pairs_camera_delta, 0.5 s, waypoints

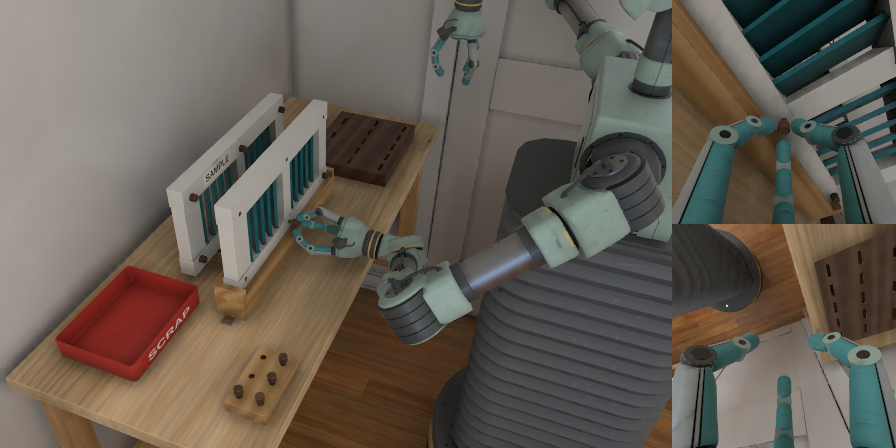R 286 -356 1411, -2 79 61, -31 -58 75, 62, tips 0 -39 147, 33 19 146, -34 20 147. L -74 1 1319, -93 -26 27, 4 -79 -61, 22, tips 0 18 145, 16 -11 146, -17 -10 147. Base. Camera 847, 2 -79 -61

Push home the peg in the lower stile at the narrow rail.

R: position x=+0 y=+0 z=+0 rotation rx=+0.0 ry=+0.0 rz=+0.0 grip=+1 thumb thumb_x=+0 thumb_y=+0 thumb_z=+0 index index_x=+0 index_y=+1 index_z=+0 middle middle_x=+0 middle_y=+0 middle_z=+0 | L: position x=+6 y=+1 z=-3 rotation rx=-0.4 ry=+0.0 rz=-0.6 grip=-6 thumb thumb_x=+0 thumb_y=-2 thumb_z=+1 index index_x=-2 index_y=+2 index_z=+0 middle middle_x=+3 middle_y=+3 middle_z=+0 | base forward=+0 left=+0 turn_left=+0.0
